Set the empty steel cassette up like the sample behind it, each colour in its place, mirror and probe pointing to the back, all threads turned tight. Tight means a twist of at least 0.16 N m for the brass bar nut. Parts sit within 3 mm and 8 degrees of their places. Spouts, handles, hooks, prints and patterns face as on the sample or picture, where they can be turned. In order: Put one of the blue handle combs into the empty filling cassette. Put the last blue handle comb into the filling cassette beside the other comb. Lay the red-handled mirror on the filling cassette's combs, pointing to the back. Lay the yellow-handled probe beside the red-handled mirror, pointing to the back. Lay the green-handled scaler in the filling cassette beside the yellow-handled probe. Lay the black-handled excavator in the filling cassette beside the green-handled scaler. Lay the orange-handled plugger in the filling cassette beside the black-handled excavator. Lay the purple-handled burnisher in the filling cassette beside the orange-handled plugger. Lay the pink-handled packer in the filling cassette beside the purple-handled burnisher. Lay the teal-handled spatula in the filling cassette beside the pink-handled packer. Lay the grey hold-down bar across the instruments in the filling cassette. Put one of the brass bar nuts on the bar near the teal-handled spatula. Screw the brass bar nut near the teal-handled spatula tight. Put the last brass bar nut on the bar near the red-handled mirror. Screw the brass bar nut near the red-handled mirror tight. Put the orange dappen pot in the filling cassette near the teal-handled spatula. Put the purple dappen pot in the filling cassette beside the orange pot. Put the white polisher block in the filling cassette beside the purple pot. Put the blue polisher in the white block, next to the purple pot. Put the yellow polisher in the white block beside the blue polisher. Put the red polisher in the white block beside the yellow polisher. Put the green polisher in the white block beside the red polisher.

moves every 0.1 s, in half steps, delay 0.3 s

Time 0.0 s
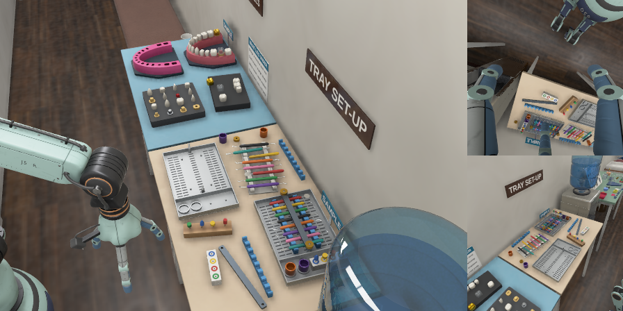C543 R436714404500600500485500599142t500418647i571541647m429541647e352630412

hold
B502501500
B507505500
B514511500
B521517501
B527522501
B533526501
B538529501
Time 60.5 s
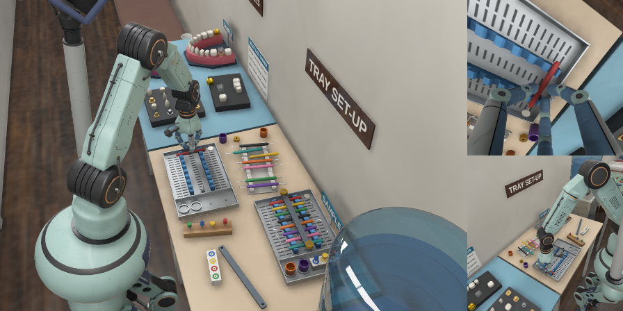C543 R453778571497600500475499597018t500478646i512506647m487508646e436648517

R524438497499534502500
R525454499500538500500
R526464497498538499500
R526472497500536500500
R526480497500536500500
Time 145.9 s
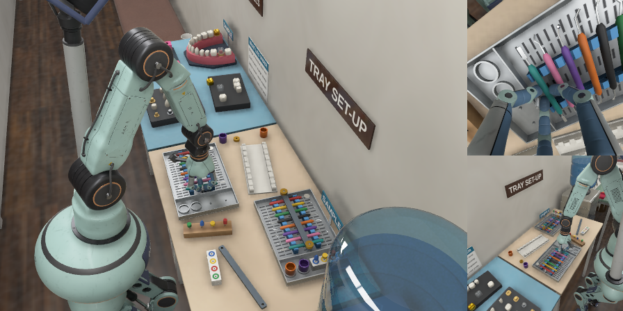C543 R465786525498600507568497573012t500486646i514508647m489505646e444642496

Rt500503500m498501501
Rt500507502i501501502m501499502
Rt500506501i500500503
Rt500504500i499500503
Ri498499502
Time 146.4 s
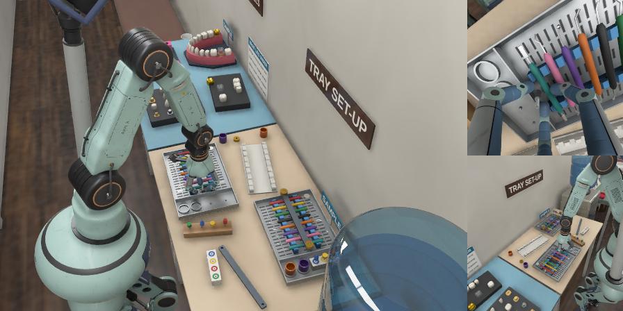C543 R465786525498600507568497573030t500474646i516509646m478511645e444642496

hold
Ri499500499
Ri501500497
R500498500i505503498
R501486498i506503498
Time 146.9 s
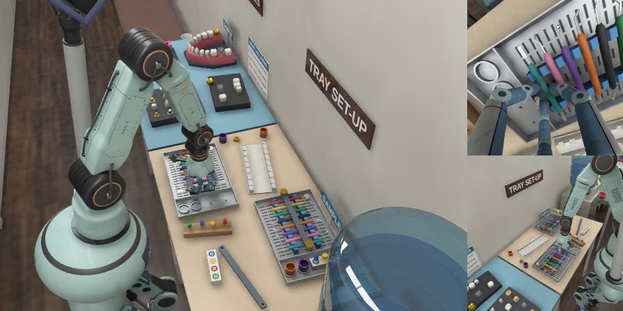C543 R465785525498600507568497573023t500479646i514508649m480510646e444642496

R501466498500502500500i502501499
R497440497500510500500t500499500i498499500m500501500
R495422496501518498500t500498500
R491426495501526496500
R488440497501530496500m500501500
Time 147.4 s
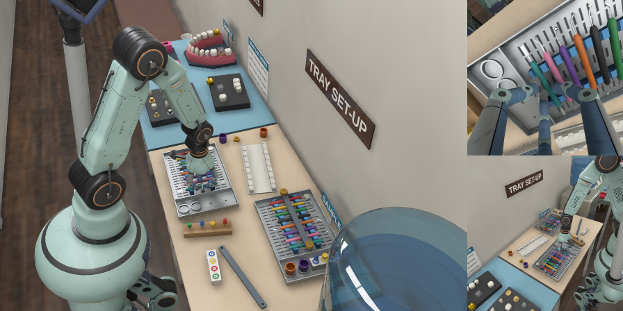C543 R465778525498600507570497571026t500479646i518510646m480510646e438638491

R490454499501534496500
R489464501501536496500
R487472502501536496500
R487478502502534494500
R489482503502534494500
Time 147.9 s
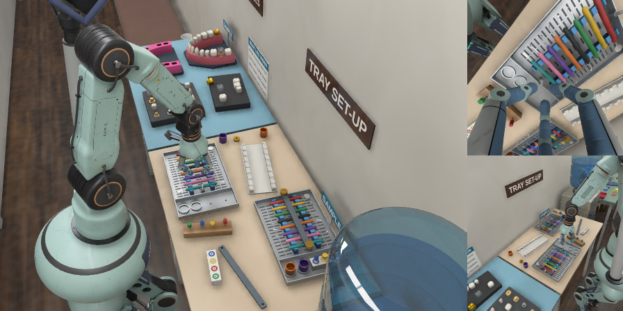C543 R463763524504600508588493548026t500477646i516509646m481511646e423632480

R489484503501536496500
R487488502499536496500
R487492502499536496500
R487496502499536496500
R487498502499536496500
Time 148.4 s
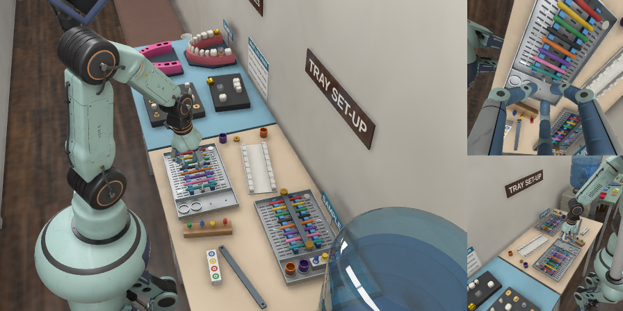C543 R459758524512599506598488517026t500477646i516509646m481511646e417630475

R489500503499534496500
R489502503497534495500
R488506505497536497500
R488508505499536498500
R489512503497534495500
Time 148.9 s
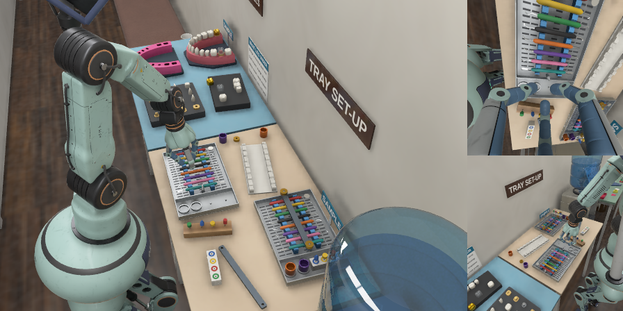C543 R456757525517599499597483485026t500477646i516509646m481511646e417630475

R487516502497536495500
R486522504497536497500
R488528505497534497500
R488540505497534497500
R488550505496534499500
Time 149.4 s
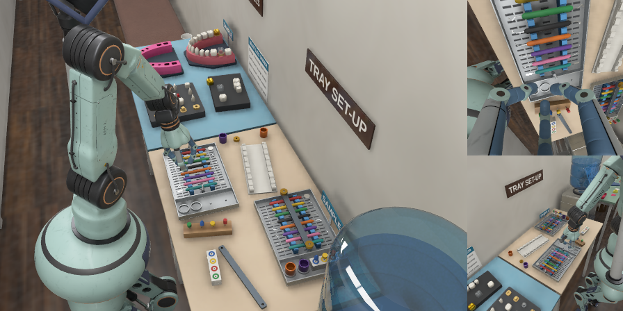C543 R453761526519598490586479454026t500477646i516509646m481511646e420631481

R491560504498528499500
R493564502499520498500
R496550499
R498532499500504500500
R498516499
